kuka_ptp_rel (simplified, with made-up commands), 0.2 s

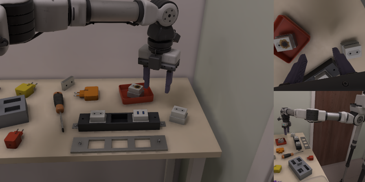R joints -20 94 99 67 83 83 -41, 863 -147 80, 0 0 -100, -11 -99 0, 56. Torso joints 548. Base. Camera 208 -280 474, 81 24 -53, 30 -95 2

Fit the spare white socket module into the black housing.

PTP_REL {A1 1.01, A2 0.37, A3 0.52, A4 0.93, A5 -0.45, A6 -0.47, A7 -18.27}
